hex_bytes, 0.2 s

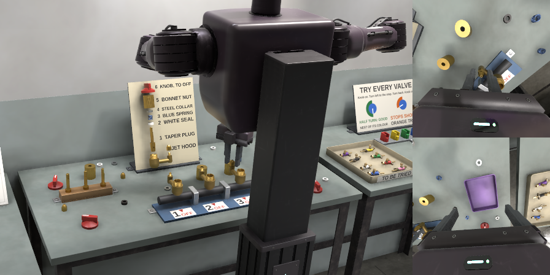R 357 723 1855, 0 100 0, 94 0 34, 110. L 136 799 1668, 0 100 0, 86 0 -51, 27. Base. Camera 896, 2 40 92, 100 -6 0

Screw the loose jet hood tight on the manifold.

8008008008008008000008027FD8078017FF7ECC22800800800
